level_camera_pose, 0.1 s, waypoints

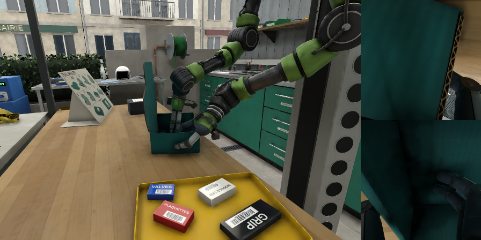R -35 296 860, -17 98 3, 5 4 -100, 52, tips 0 -38 145, 12 34 143, -12 27 146. L -16 277 648, -80 60 9, 5 21 -98, 30, tips 0 22 144, 12 -28 146, -12 -21 145. Base. Camera 316, -1 29 96, 100 2 0
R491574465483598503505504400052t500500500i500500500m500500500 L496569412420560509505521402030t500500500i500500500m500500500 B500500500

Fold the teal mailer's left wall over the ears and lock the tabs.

R492576465482598504506505400052t500504500i500504503m500507501 L493572411430571501505506400021t500495500i500504499m500506499
